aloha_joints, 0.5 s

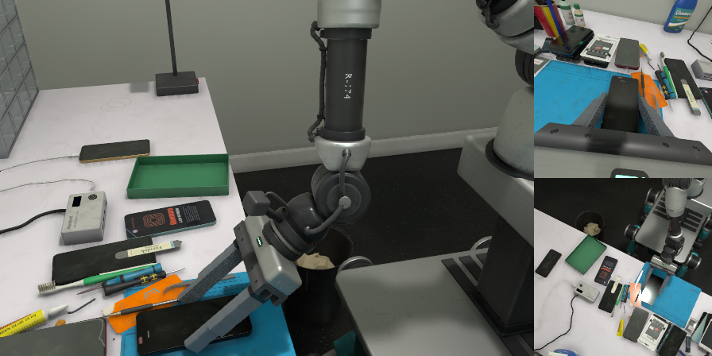R joints 8 49 20 128 -163 46 -22, 576 72 22, 75 3 -66, 4 -100 1, 73. Torso joints 145. Camera 571 559 555, -17 -83 -54, -98 21 0
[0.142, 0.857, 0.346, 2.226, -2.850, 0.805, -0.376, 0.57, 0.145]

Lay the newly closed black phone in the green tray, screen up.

[0.194, 0.673, 0.352, 2.263, -2.793, 0.618, -0.393, 0.53, 0.145]
